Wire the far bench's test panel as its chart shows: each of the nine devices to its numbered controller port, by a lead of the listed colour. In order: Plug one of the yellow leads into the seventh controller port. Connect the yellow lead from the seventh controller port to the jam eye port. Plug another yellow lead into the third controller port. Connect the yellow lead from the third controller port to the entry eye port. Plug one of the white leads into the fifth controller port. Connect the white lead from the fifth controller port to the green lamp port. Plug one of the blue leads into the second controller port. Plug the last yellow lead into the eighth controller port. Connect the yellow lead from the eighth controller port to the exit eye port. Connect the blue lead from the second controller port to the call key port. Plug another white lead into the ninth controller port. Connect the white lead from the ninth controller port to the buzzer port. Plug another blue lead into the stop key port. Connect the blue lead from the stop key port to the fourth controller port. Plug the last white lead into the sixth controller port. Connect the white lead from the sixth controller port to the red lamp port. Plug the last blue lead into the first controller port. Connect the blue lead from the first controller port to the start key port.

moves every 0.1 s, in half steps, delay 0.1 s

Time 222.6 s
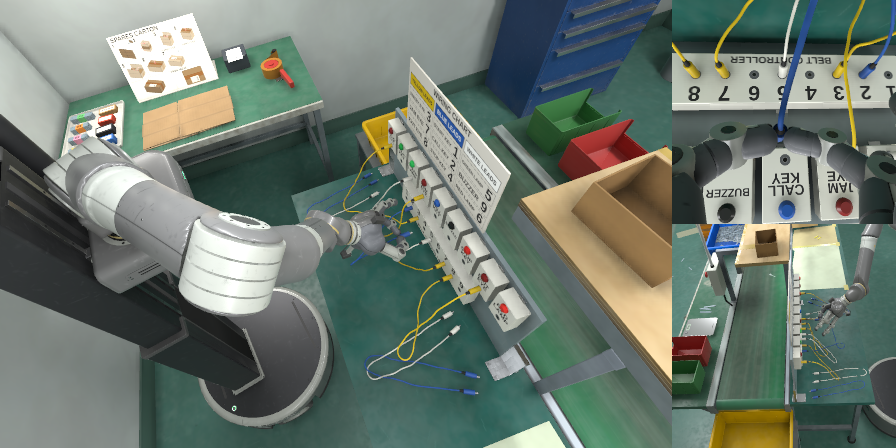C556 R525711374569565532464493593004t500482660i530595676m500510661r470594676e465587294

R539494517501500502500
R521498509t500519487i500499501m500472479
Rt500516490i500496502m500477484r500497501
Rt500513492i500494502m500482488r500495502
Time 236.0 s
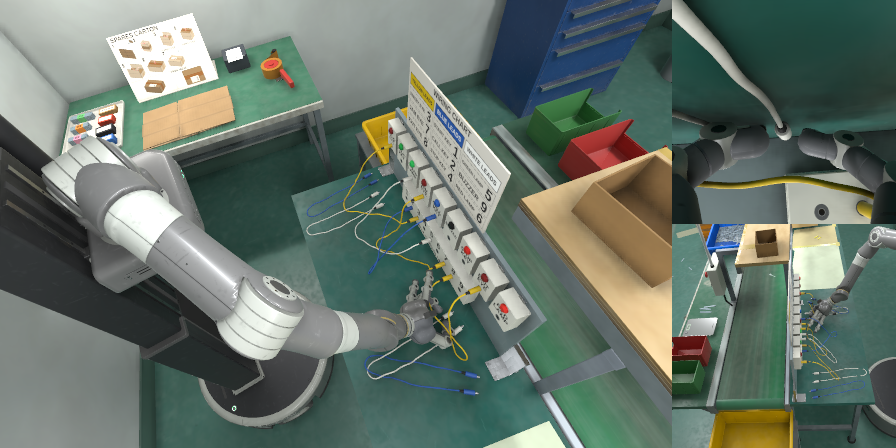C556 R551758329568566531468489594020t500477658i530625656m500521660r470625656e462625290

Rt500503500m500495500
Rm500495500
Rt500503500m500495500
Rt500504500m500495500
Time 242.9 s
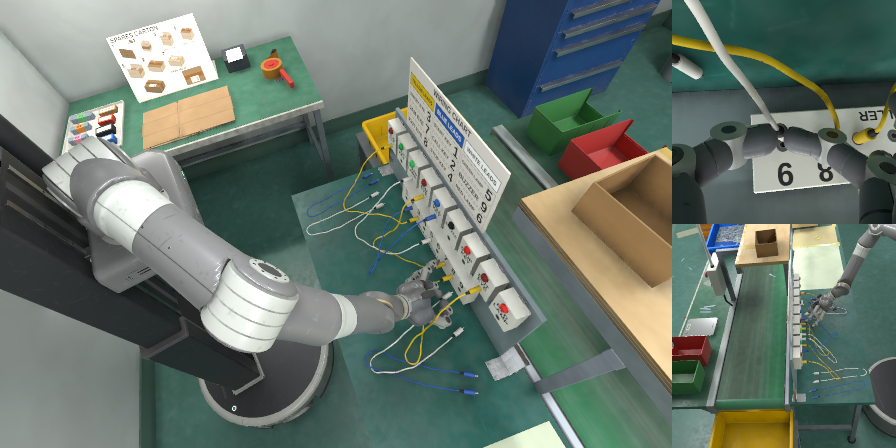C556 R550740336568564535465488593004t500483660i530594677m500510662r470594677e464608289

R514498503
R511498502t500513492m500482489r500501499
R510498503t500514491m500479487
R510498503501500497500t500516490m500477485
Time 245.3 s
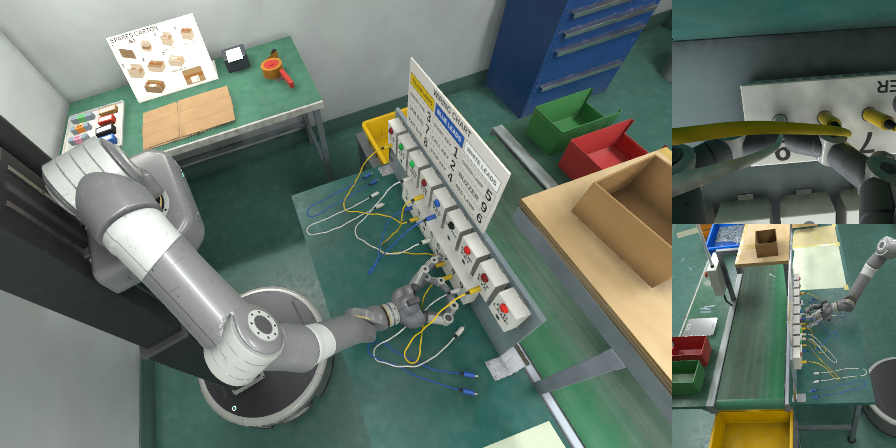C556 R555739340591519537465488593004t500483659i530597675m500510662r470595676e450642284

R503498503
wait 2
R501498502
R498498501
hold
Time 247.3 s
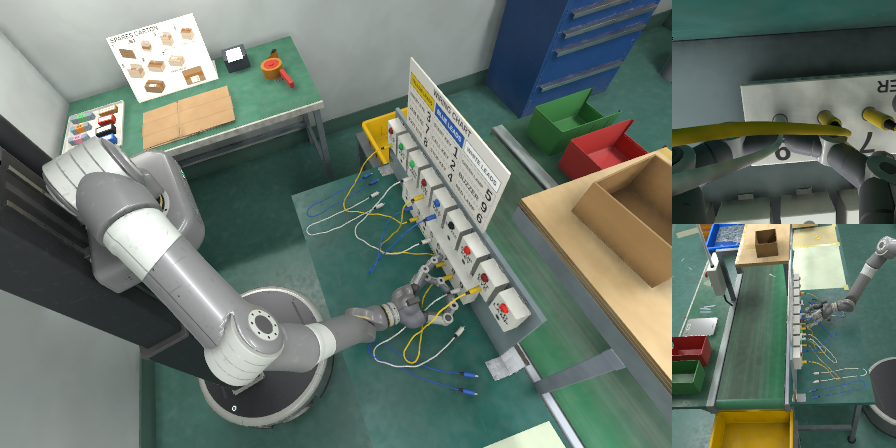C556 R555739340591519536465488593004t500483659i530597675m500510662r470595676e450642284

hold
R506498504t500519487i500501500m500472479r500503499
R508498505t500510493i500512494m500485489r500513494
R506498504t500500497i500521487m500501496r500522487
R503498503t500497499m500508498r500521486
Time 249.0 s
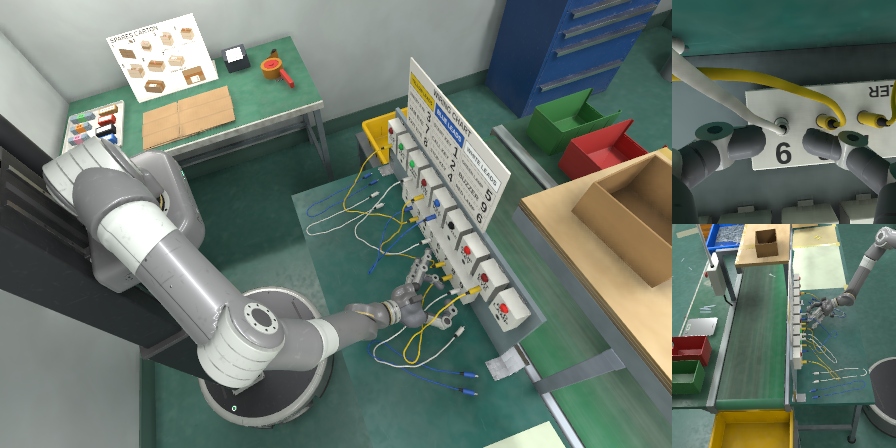C556 R552739338585538537465488593028t500473658i530624657m500525660r470623659e454630282

R492502495487494535500
R487506494489494532500e530432523
R479508495490496530500e523444521
R464502496491498521500
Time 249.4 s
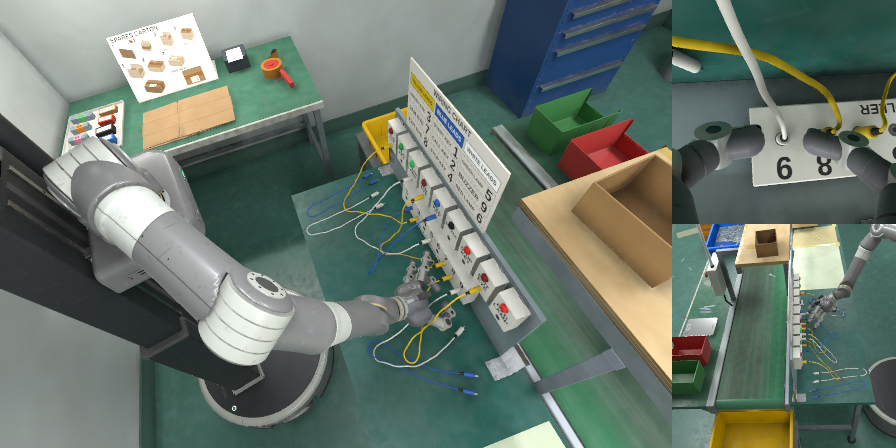C556 R550740337573558536464488593029t500473658i530624657m500525660r470623659e461613285

R451492501493498509500
R443482502493498503500
R445472502494500500500
R449466502493502503500
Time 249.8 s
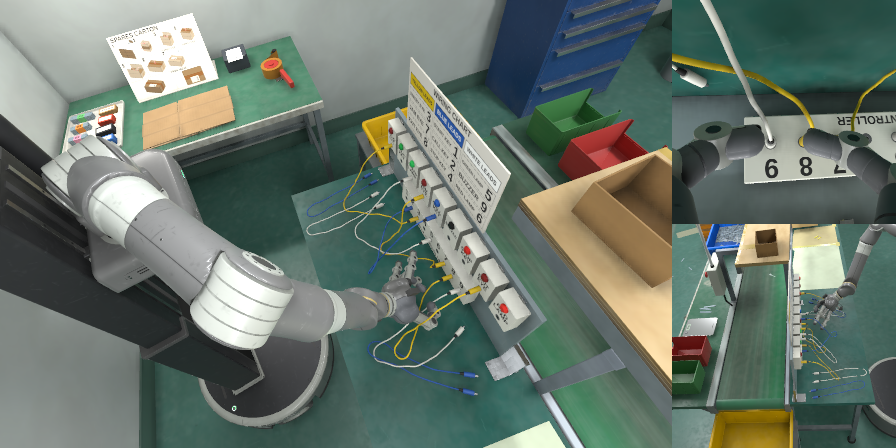C556 R538738337567567533464491593029t500473658i530624657m500525660r470623659e463602288

R451464501491504505500
R453460501491504505500
R455460494491502505500e493440509
R461456487494498507500e482442498
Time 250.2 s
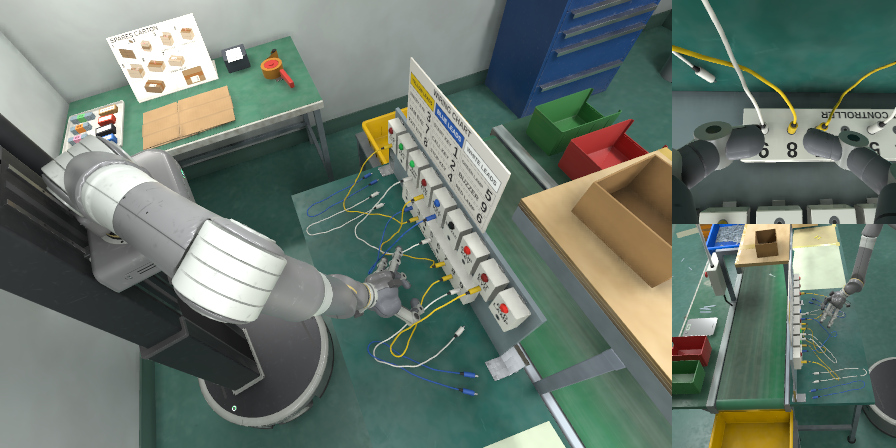C556 R527729336565571527467495594029t500473658i530624657m500525660r470623659e464589291

R468454482498494505500e475442490
R477460483500492504500
R484470485499492503500
R493484492
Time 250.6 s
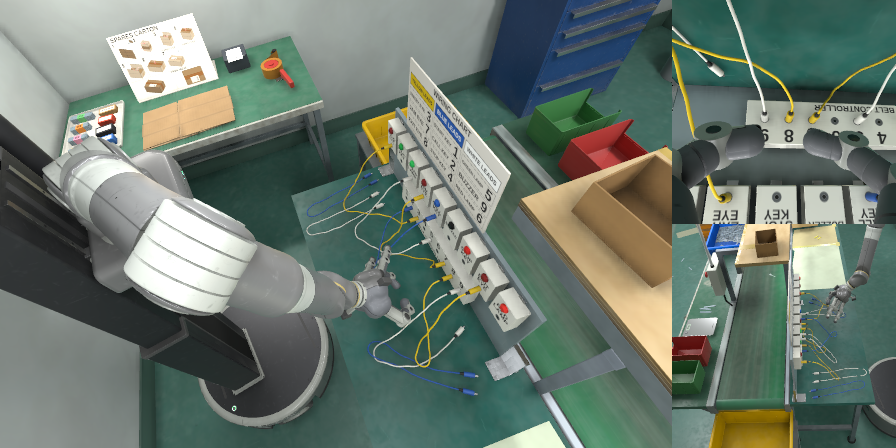C556 R520720333562574527463497593029t500473658i530624657m500525660r470623659e459576290

R499496496
R500500500501500502500
hold
hold
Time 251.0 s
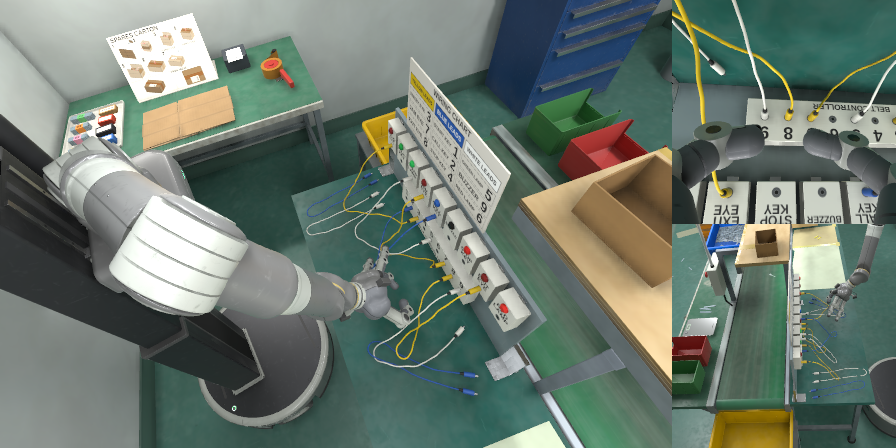C556 R520719332561574528462496592029t500473658i530624657m500525660r470623659e457574289

hold
hold
hold
hold
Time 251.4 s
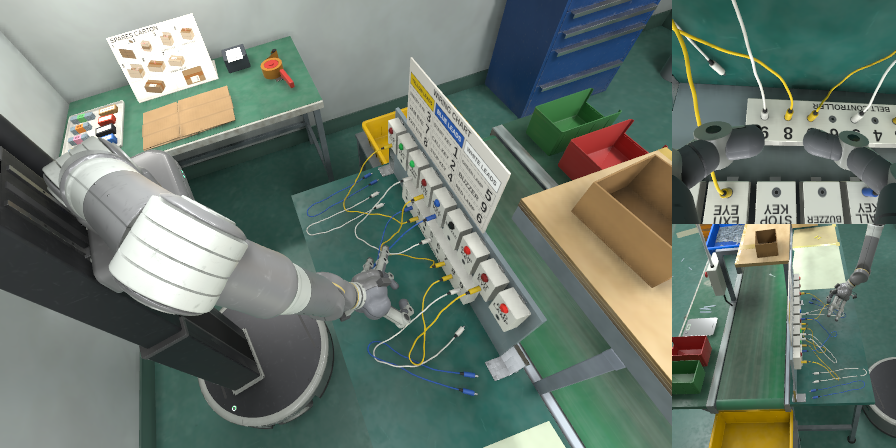C556 R520719332561574528462496592029t500473658i530624657m500525660r470623659e457574289

hold
hold
hold
hold
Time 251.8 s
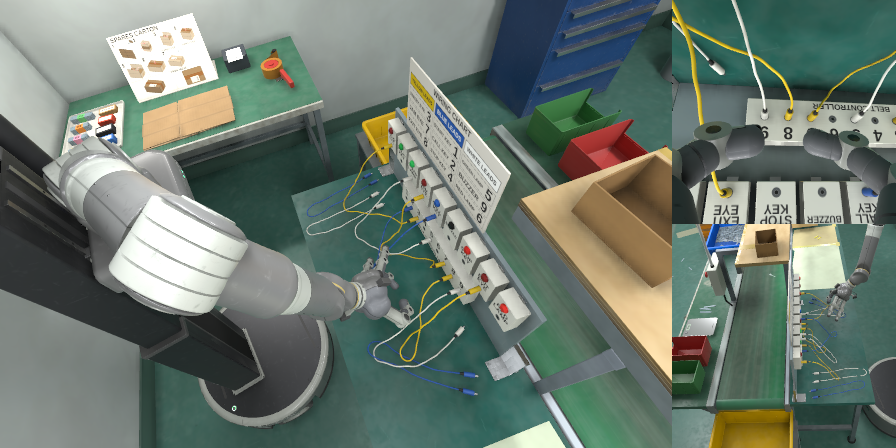C556 R520719332561574528462496592029t500473658i530624657m500525660r470623659e457574289

hold
hold
hold
hold
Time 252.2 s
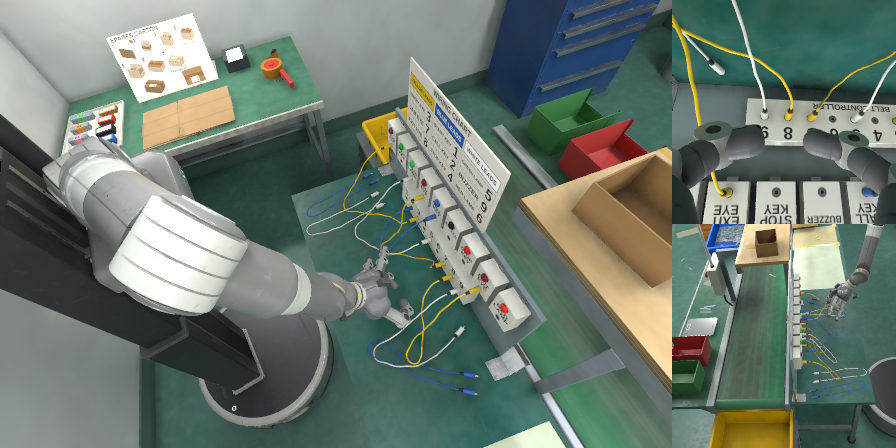C556 R520719332561574528462496592029t500473658i530624657m500525660r470623659e457574289

hold
hold
hold
hold
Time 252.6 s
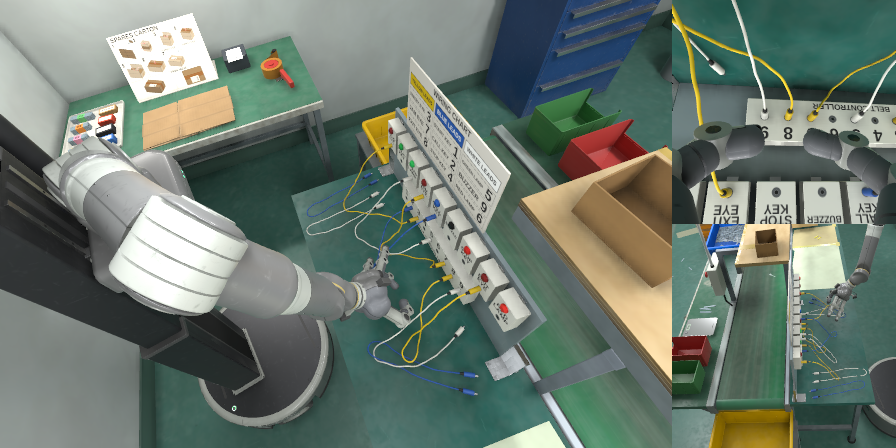C556 R520719332561574528462496592029t500473658i530624657m500525660r470623659e457574289

R504498481502496499500t500498500m500502500
R509496460504492499500
R509496450506490498500
R506496453506490500500e443524434
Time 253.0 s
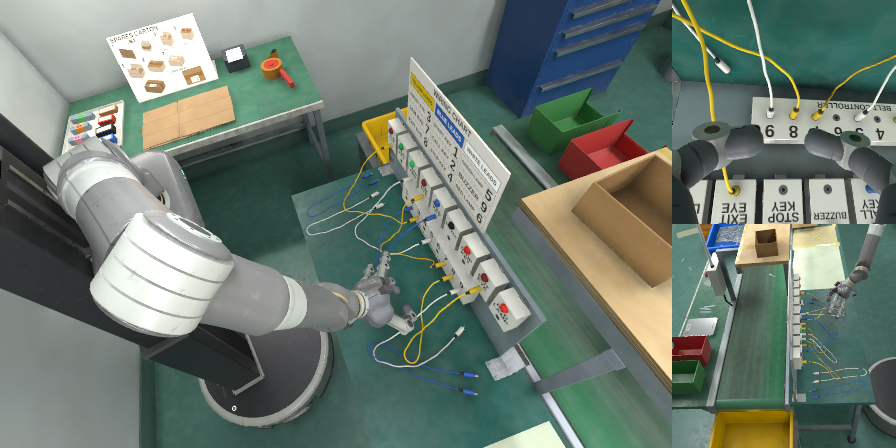C556 R521719327560573532458495591032t500471658i530624657m500527660r470623659e454575284

R508496459504490500500e433532429
R508496459504492499500
R507496461504492499500e442532449
R507496463504492499500e466518472
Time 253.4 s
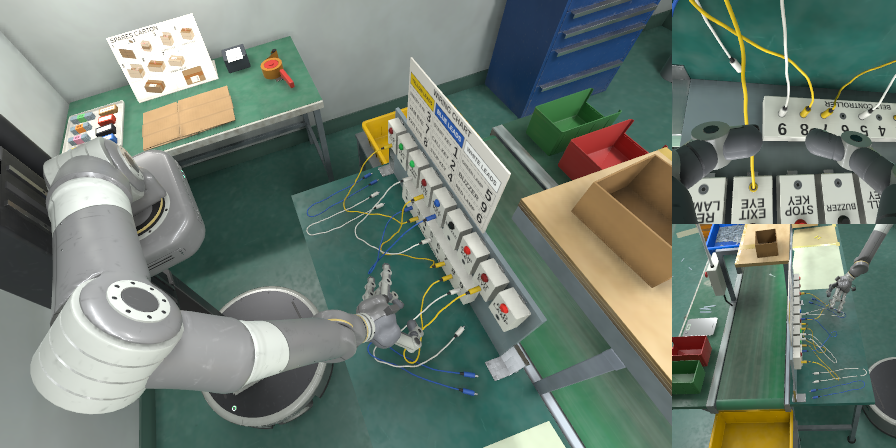C556 R523718317558572538452492587033t500471658i530624657m500527660r470623659e440581270

R507498467502494499500e494500496
R506498470502494499500e516488513
R508496471504492499500e528484524
R510498464504492499500e535484530
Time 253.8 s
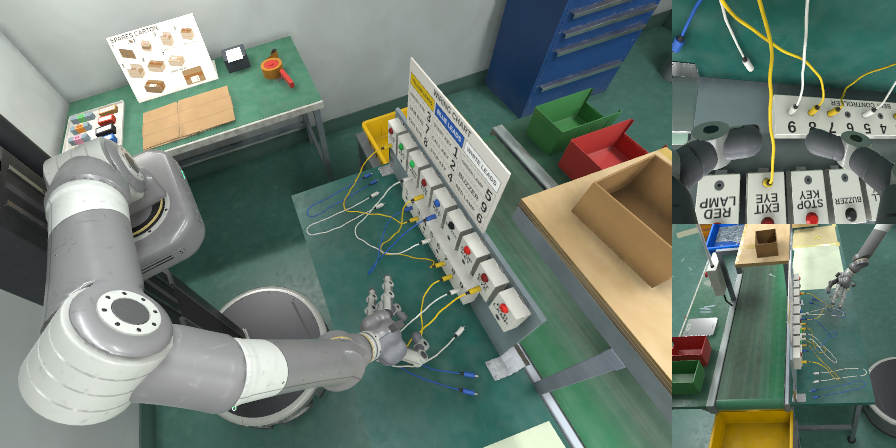C556 R524717310556571542448491585033t500471658i530624657m500527660r470623659e438582268

R524504444504486499500e548502535
R538512426506478498500
R548524430506476498500
R552534444504478499500
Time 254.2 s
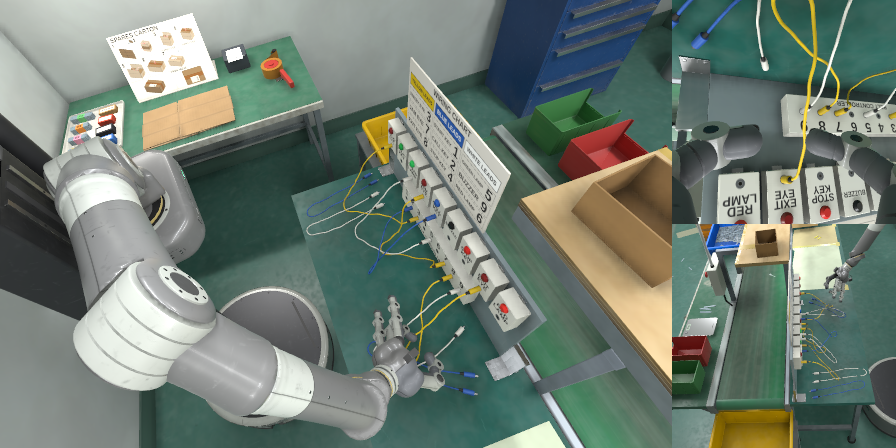C556 R530719297551568552437489576033t500471658i530624657m500527660r470623659e447584275

R551536459502482499500
R548534469499486498500
R545532472499488496500
R544536481501490497500
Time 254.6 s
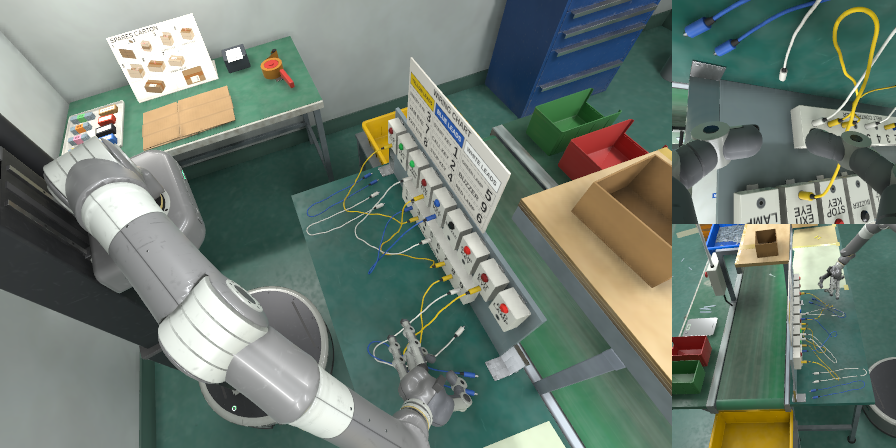C556 R541727288543567560426488566033t500471658i530624657m500527660r470623659e455603279

R545546500501492497500
R544554515499496498500
R541558534
R536560550499502498500
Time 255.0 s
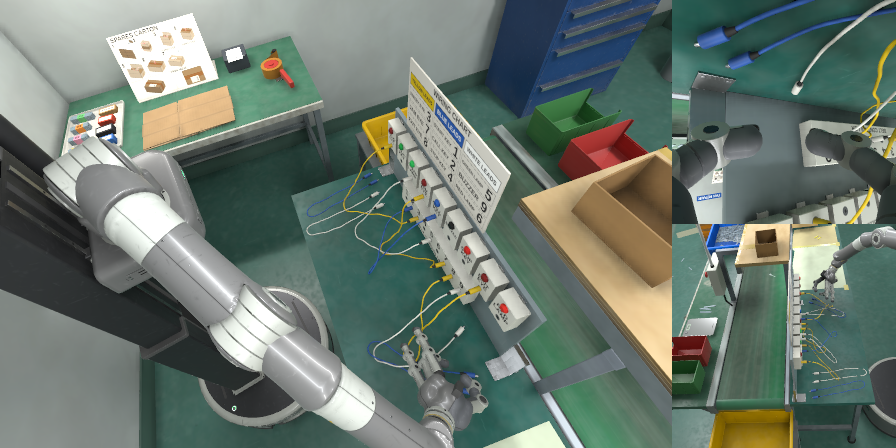C556 R550737289539566564422487561033t500471658i530624657m500527660r470623659e459626286

R524550564
R510534571
R500520562
R495512549e510472498
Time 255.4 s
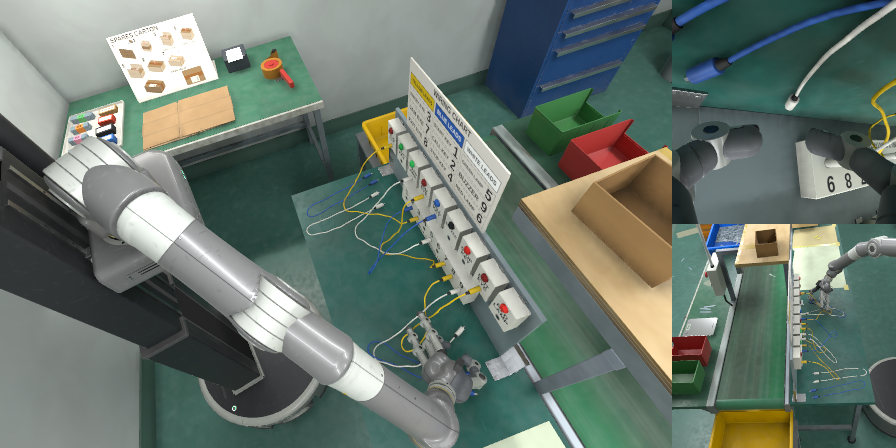C556 R554747304540566564422488561033t500471658i530624657m500527660r470623659e462635294

R496504529
hold
hold
hold
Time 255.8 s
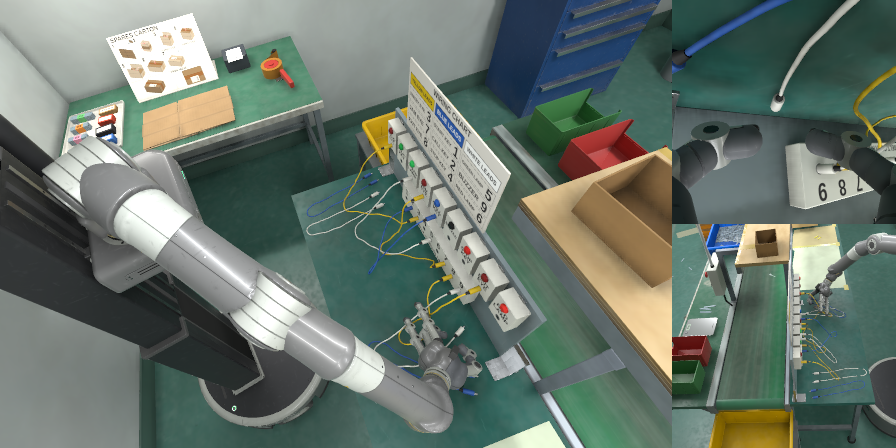C556 R553748309540566563422488562033t500471658i530624657m500527660r470623659e463631294

hold
hold
hold
hold
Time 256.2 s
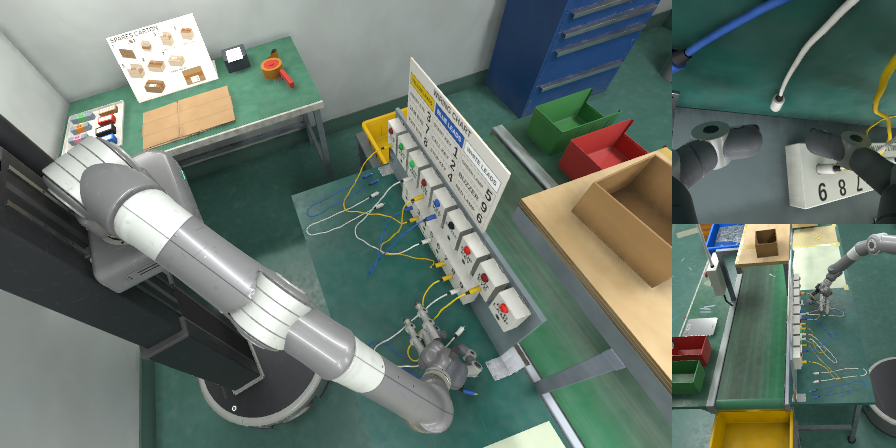C556 R553748309540566563422488562033t500471658i530624657m500527660r470623659e463631294

R513522518t500506500m500495500r500502498
R524542534
R520542531m500495500
R511520513t500503500m500495500
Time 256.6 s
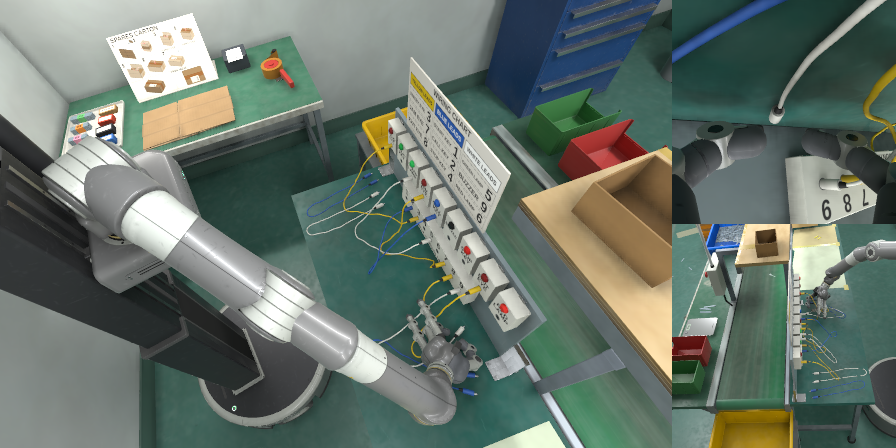C556 R556754314540566564422488561025t500475658i530624657m500523660r470622659e463639299

Rt500502500m500495500
Rt500502500m500495500
Rt500503500m500495500
Rt500504500m500495500
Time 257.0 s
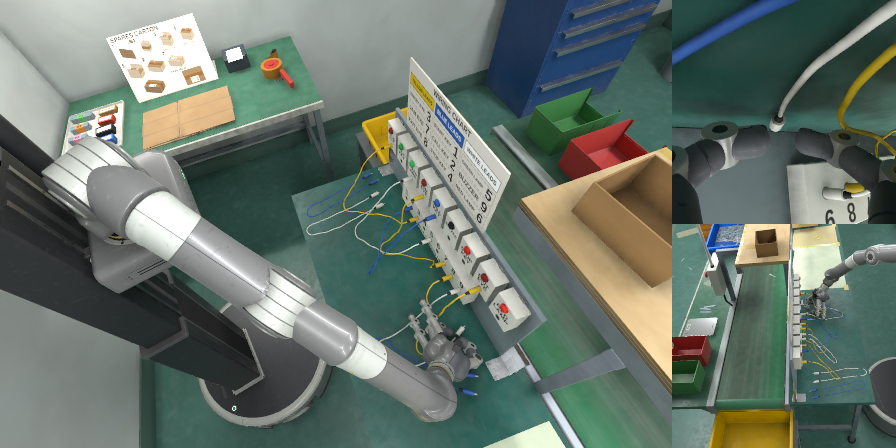C556 R557755314540566563422488562017t500477658i530624657m500518660r470622660e463643301

Rt500504500m500495500
Rt500504500m500495500
Rt500504500m500495500
Rt500504500m500495500
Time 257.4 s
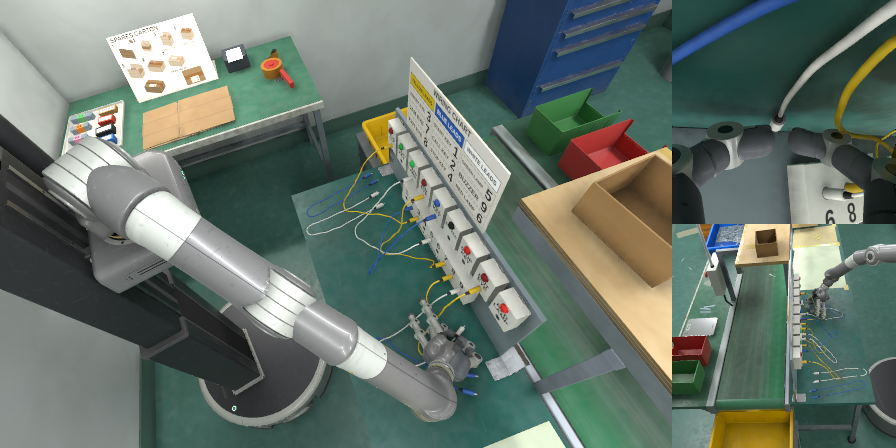C556 R557755314540566563422488562009t500481658i530624657m500513660r470622660e463643301

Rt500505500m500495500
Rt500505500m500495500
Rt500505499m500494499
Rt500505499
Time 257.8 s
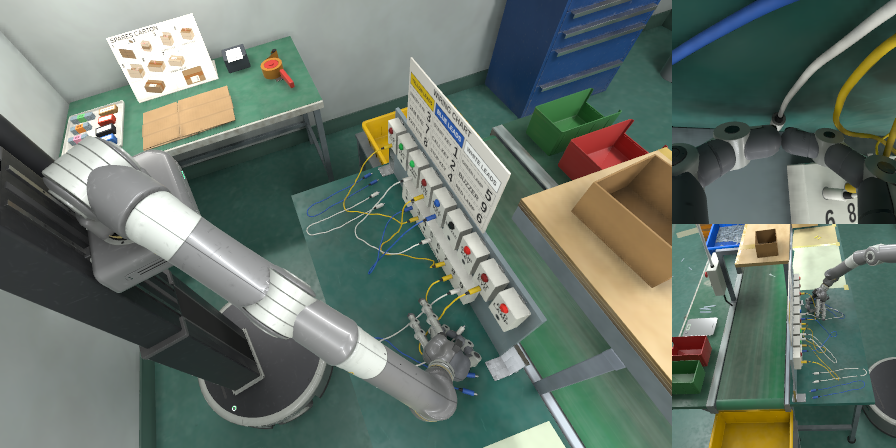C556 R557755314540566563422488562000t500486659i530624657m500507661r470622660e463643301

R497498499t500496499m500508499r500504496
R495494493t500488500m500517499
R493490488500502500500t500483499m500520499
R491486486t500486500
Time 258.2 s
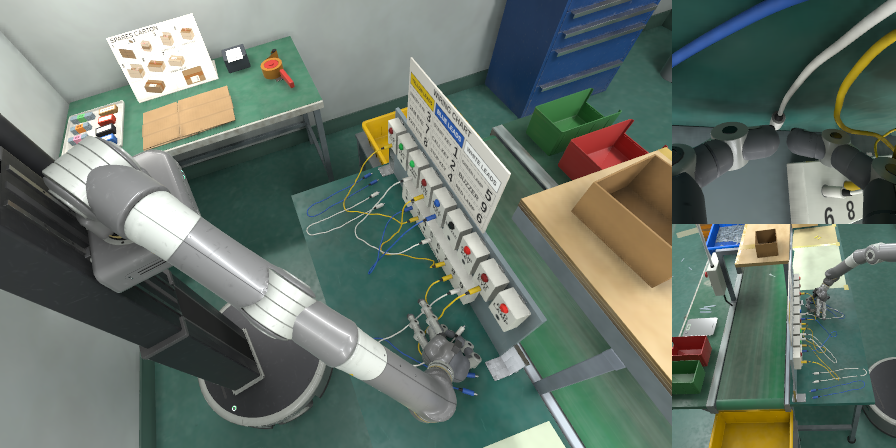C556 R557754313540566563422488562011t500481658i530624657m500516660r470622659e463642300

R490484485497502499500
R490484485497504499500r500504496
R491486486m500502500r500505495
R492490490r500506494
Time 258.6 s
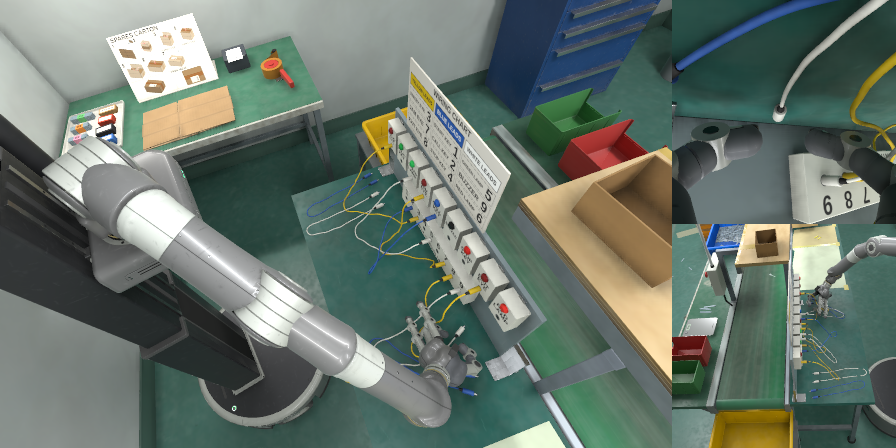C556 R554751310543567561424490564033t500471658i530624657m500527660r470622659e463634296

R495494493
Rr500505495
Rr500502498
Rr500501499
Rr500502498
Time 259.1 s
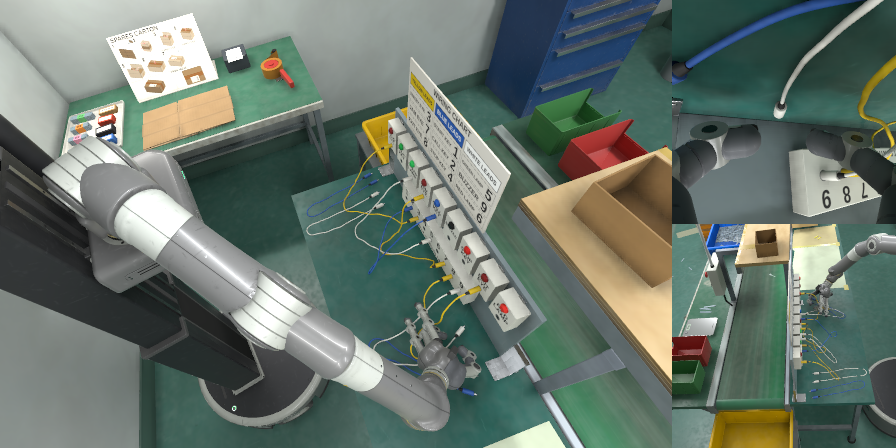C556 R554750309542567561424489564035t500470658i530624657m500528660r470623658e463631294

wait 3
R500498500m500500501
Re500498494
Re499496492
Re502496493
Rm500500499e503494492
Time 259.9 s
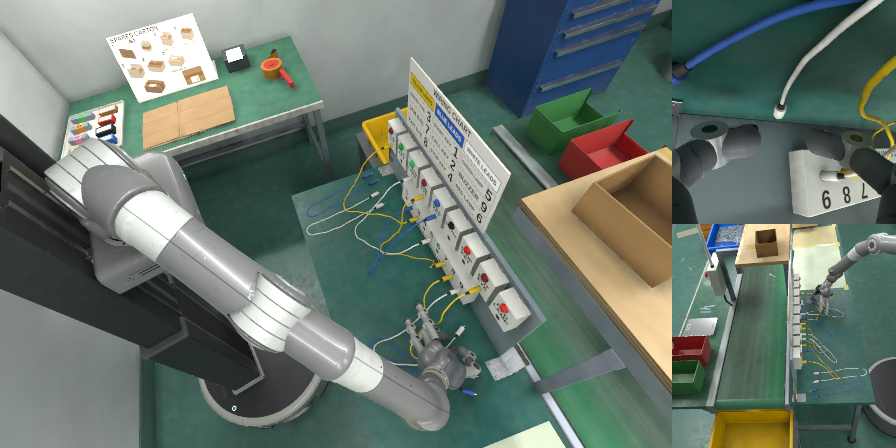C556 R553750309542567561424490564035t500470658i530624657m500528661r470623659e463631293

Re503494492
R500498500e503494492
Re502494493
Re501496491
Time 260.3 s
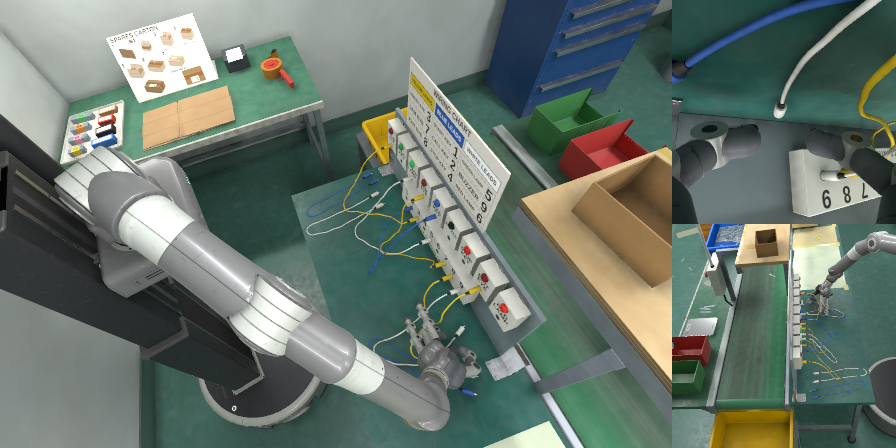C556 R554750309542567561424490564034t500470658i530624657m500527660r470623659e464630291

Re501496491
Re502498493
Re500498494
Re500500496
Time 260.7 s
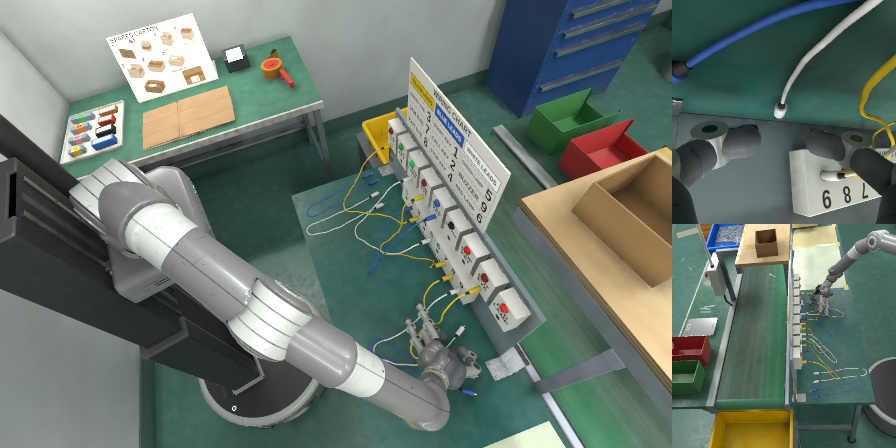C556 R554750309543567561424490564034t500470658i530624657m500527660r470623659e464629290

Re499500496
Re499500496
Re497502497
Re497504499
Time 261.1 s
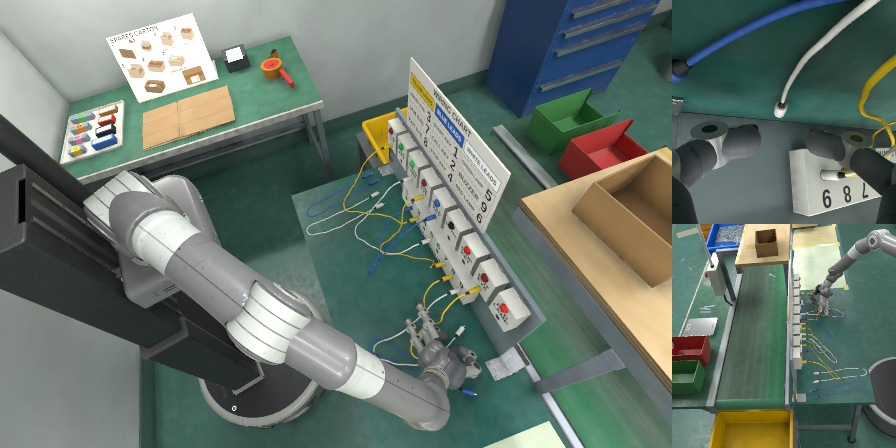C556 R554750309543567561424490564034t500470658i530624657m500527660r470623659e464629288

Re497504499
Re498504501
Re496504501
Re496506500
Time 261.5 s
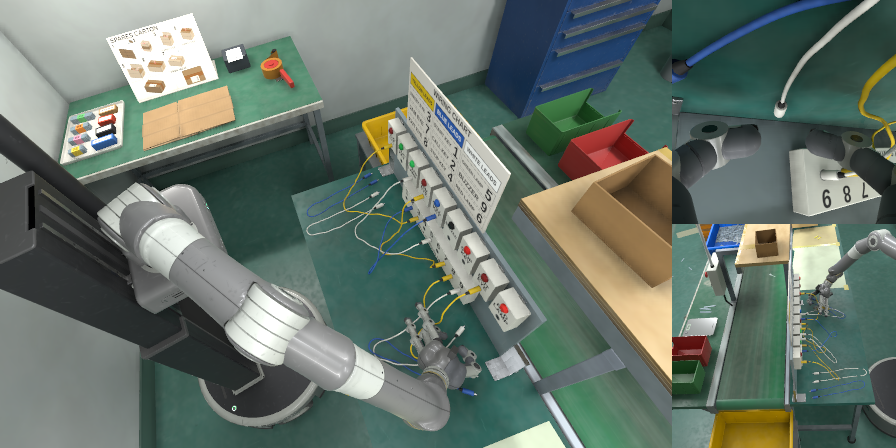C556 R554750308543567561424490564034t500470658i530624657m500527660r470623659e463629288

Re496506500
Re496506501
Re494508502
R501500502e494508502
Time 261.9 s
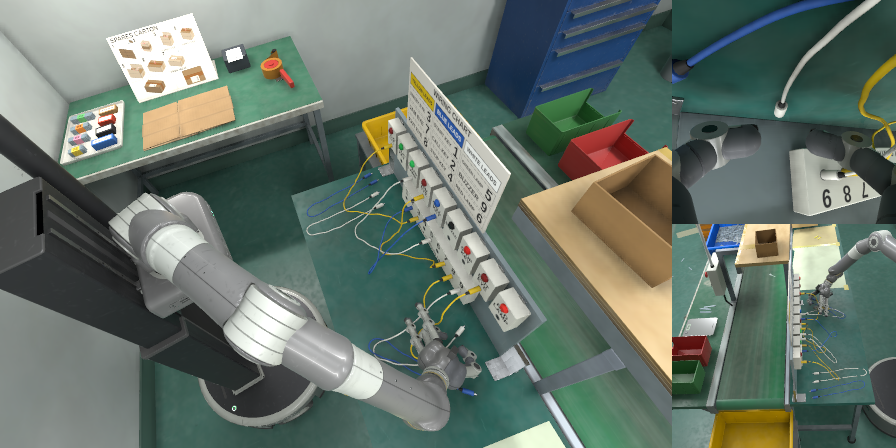C556 R554750309542567561424490564034t500470658i530624657m500527660r470623659e462630288

Re496506501
Re496506501
hold
Re499504503
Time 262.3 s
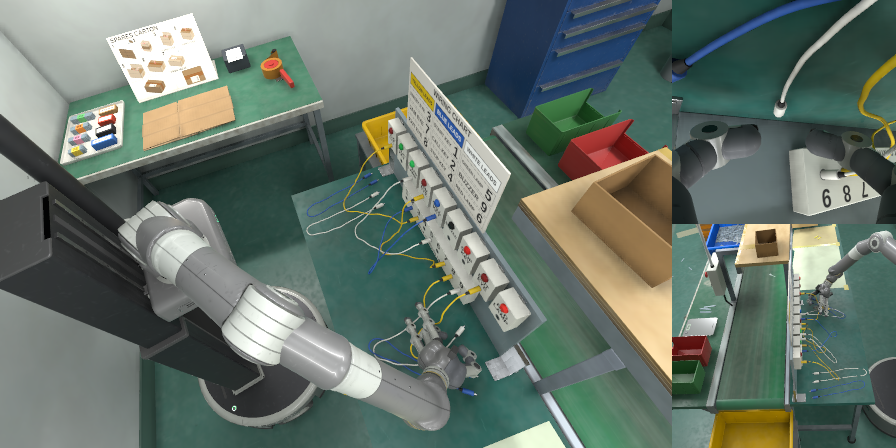C556 R554750309542567561424490564034t500470658i530624657m500527660r470623659e461631289

R500500500
hold
hold
hold
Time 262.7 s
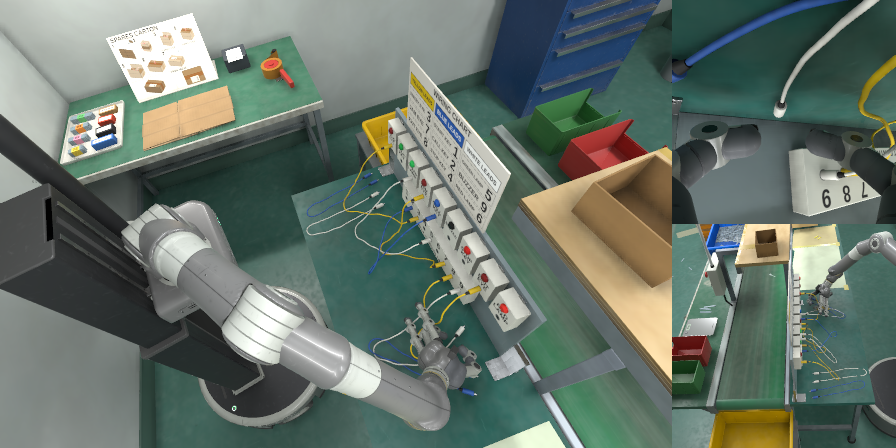C556 R554750309542567561424490564034t500470658i530624657m500527660r470623659e460632289

R512516519501502502500t500505500m500495500r500502498
R524532536501504502500
R524540536501504502500t500505500
R519536521500504500500t500504500m500495501r500502498
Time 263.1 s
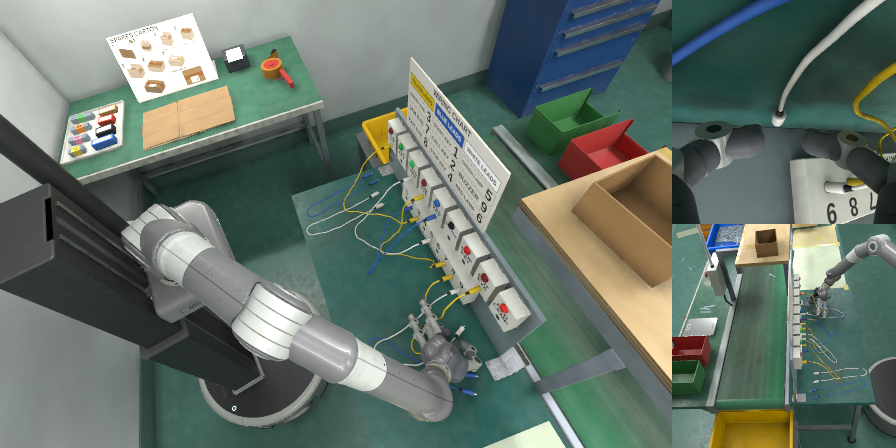C556 R557754314543567561425488565027t500473658i530624657m500524660r470623659e463635291

R508526510m500495501
R504514505t500503500m500495500
R501508502t500503500m500494500
Rt500503500m500494499
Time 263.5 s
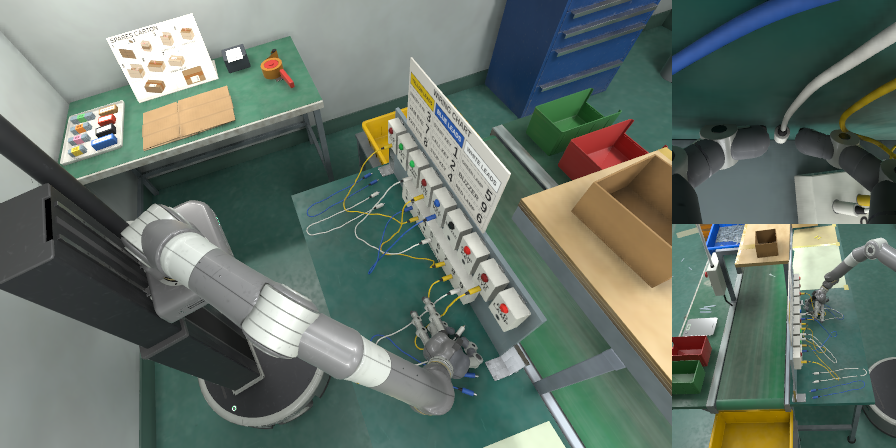C556 R559758315543567561426488566018t500477658i530626656m500518660r470622660e465640292

Rt500503500m500495500
Rt500504500m500495500
Rt500504500m500495500
Rt500504501m500495500
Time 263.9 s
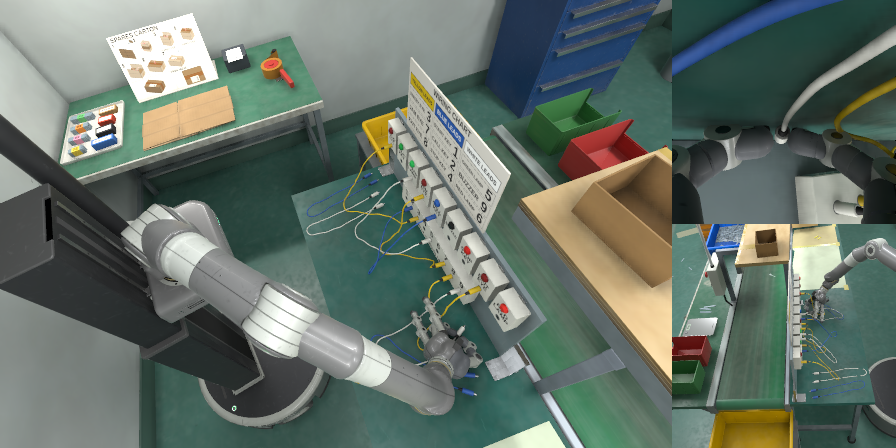C556 R559759315543567561426488566009t500480657i530626656m500512660r470622660e465640293

R497506503t500504501m500495500
R497504503t500499500m500499499
R497498503t500507496i500495504m500488492r500501499
R496490501t500514492i500493506m500478485r500497502
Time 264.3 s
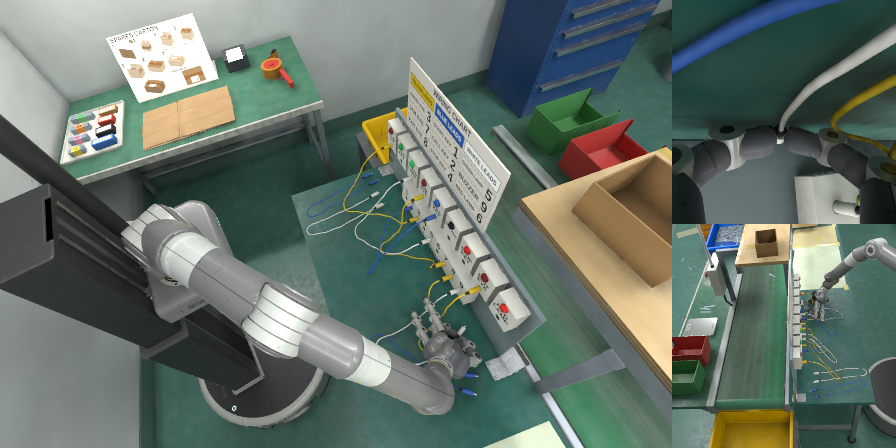C556 R559758315543567561426488566005t500482658i530625656m500510661r470622660e465639293

R493478492t500519488i500493506m500472479r500494505
R485468482t500518489i500492506m500474481r500492506
R479462472t500515491i500492506m500478486r500492505
R477464468t500513493i500492506m500483491r500493505
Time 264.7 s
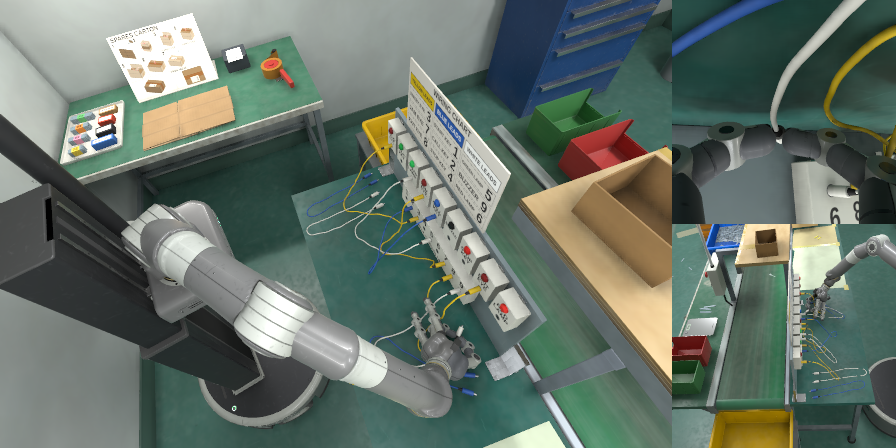C556 R556753313544567560426489566004t500481659i530617663m500509660r470612668e463635292

R483478479t500511493i500492505m500485492
Rt500512493i500492505
R500500500i500492505
Ri500492505r500501499
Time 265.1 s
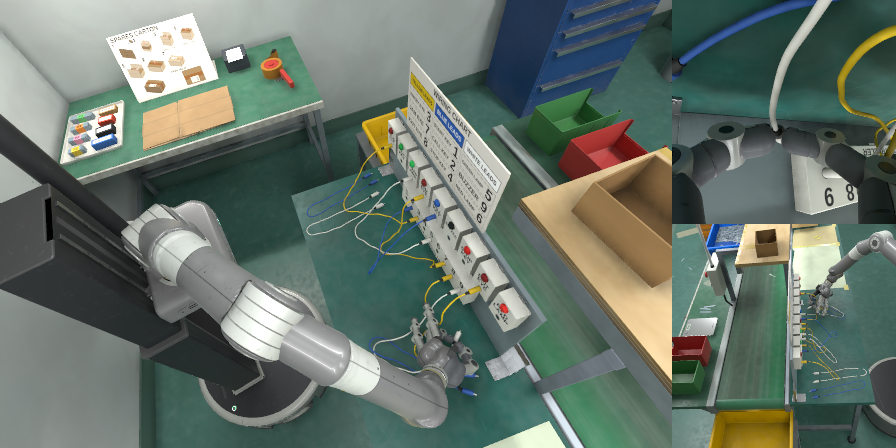C556 R554749309544567560426489566004t500481660i530607670m500508660r470606671e461630290

Ri500492505r500501499
Ri500492504
hold
hold
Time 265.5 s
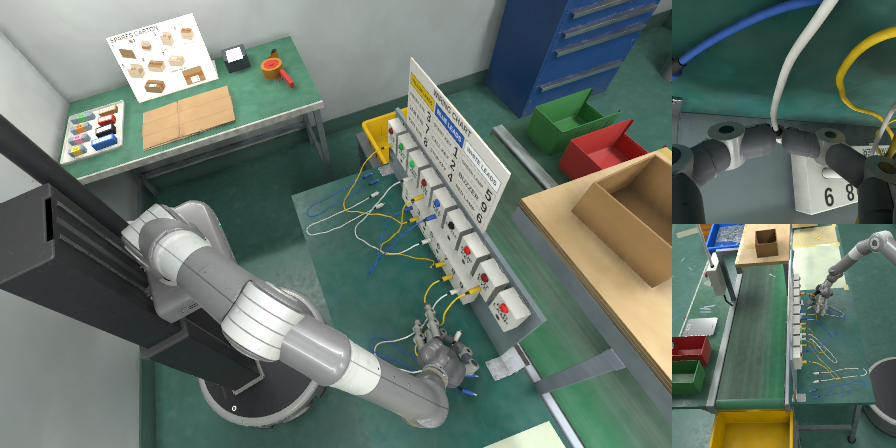C556 R554749309543567561426488566004t500481660i530598675m500508661r470603673e461630290

Ri500497501
hold
R496492495
R482474481500502500500e478478483
R468456465500504500500e466458479
R457442454500504500500
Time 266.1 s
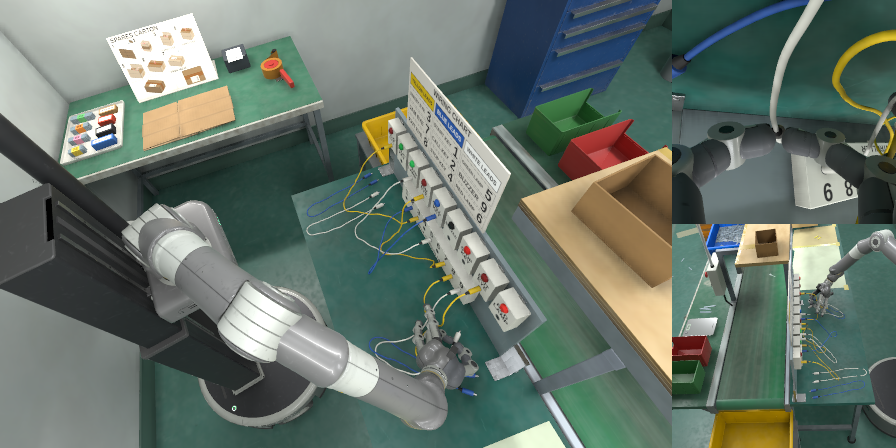C556 R552747307544567560426488567004t500481660i530594676m500508661r470603674e459628288

R453432454500504500500t500514492m500483489
R448426460501508502500t500515491m500480487
R447420473501512502500t500517489m500477485
R449416500500518500500t500519488m500475483
